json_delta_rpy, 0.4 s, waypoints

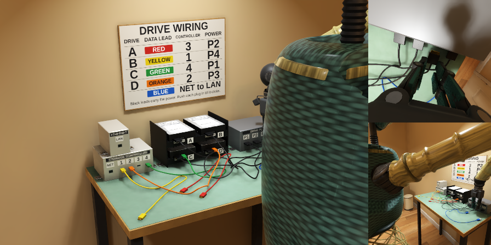R 673 -388 61, -6 1 -100, -8 -100 0, 23. Base. Camera -493 692 619, 82 -49 -30, -52 -85 -3

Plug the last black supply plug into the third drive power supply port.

{"arm": {"position": {"x": 3.0, "y": -1.7, "z": -10.3}, "rotation": {"roll": 0.1, "pitch": -0.4, "yaw": -0.9}, "grip": 0.11}, "base": {"forward": 0.1, "left": 0.0, "turn_left": 0.0}}
